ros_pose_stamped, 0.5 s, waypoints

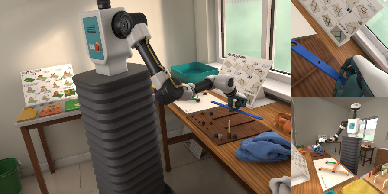R 428 -425 61, 0 0 -100, 100 -8 0, 6, tips 18 32 106, 19 61 109, 6 44 64, -9 41 58, -21 40 52. Base. Camera -672 -1080 634, 58 74 -34, 76 -64 -12
pose: {position: {x: 0.4285, y: -0.4253, z: 0.0611}, orientation: {x: 0.737, y: 0.676, z: 0.000, w: 0.003}}
gripper: {position: 0.0056}
thumb: {thumb_x: 0.0181, thumb_y: 0.0318, thumb_z: 0.1059}
index: {index_x: 0.0188, index_y: 0.0611, index_z: 0.1086}
middle: {middle_x: 0.0062, middle_y: 0.0436, middle_z: 0.0644}
ring: {ring_x: -0.0095, ring_y: 0.0413, ring_z: 0.0575}
little: {little_x: -0.0211, little_y: 0.0405, little_z: 0.0523}
base: {forward: 0.0000, left: 0.0000, turn_left: 0.000}

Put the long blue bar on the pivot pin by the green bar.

pose: {position: {x: 0.4310, y: -0.4011, z: 0.0785}, orientation: {x: 0.593, y: 0.805, z: 0.000, w: 0.001}}
gripper: {position: 0.0000}
thumb: {thumb_x: 0.0175, thumb_y: 0.0379, thumb_z: 0.1036}
index: {index_x: 0.0198, index_y: 0.0521, index_z: 0.1036}
middle: {middle_x: 0.0062, middle_y: 0.0441, middle_z: 0.0634}
ring: {ring_x: -0.0100, ring_y: 0.0419, ring_z: 0.0564}
little: {little_x: -0.0209, little_y: 0.0410, little_z: 0.0518}
